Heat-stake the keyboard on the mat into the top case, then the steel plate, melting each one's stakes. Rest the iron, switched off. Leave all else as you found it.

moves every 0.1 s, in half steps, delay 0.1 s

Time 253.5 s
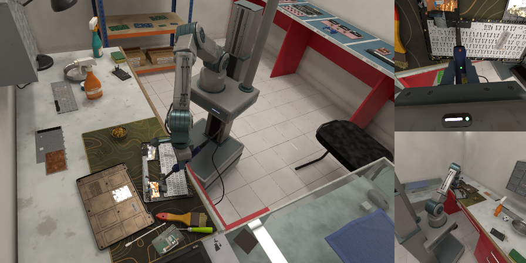C545 R510694395508600503467500594021e507603477

R500500500
hold
hold
hold
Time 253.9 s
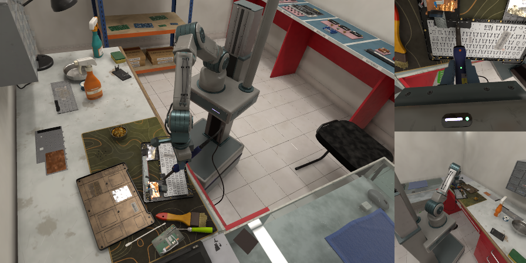C545 R510694395508600503467500594021e507603476

hold
R500500503
hold
hold
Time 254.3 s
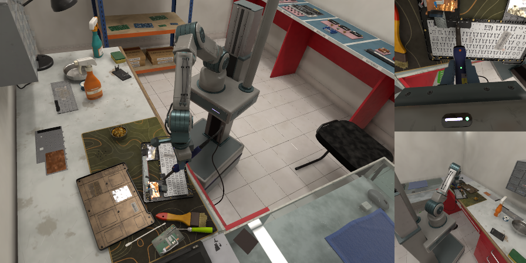C545 R510694395508600502467500594021e507603477

hold
hold
hold
hold
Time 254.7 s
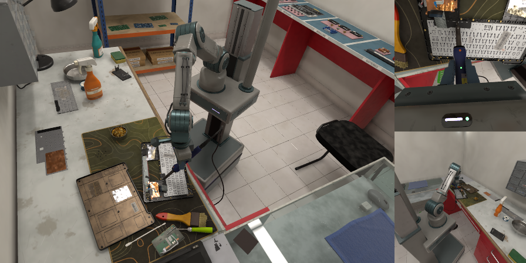C545 R510694396508600502467500594021e507603477

R500492500
R501484502
R497472505
R489464512500502500500
